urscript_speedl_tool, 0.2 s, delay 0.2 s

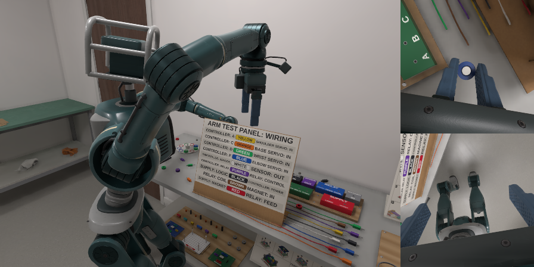R 140 216 683, 0 100 0, 4 0 -100, 110. L 177 603 1100, 12 89 -45, -97 1 -23, 24. Base. Camera 701, 0 37 93, 100 0 0

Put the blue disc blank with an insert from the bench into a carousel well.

speedl(in_tool([0.000, 0.000, 0.000, 0.00, 0.00, 0.00]), a=5) # right
rq_move(0) # right
speedl(in_tool([-0.221, 0.099, -0.127, 0.30, 0.00, -0.52]), a=5) # left
rq_move(255) # left
set_base([0.000, 0.000, 0.00])
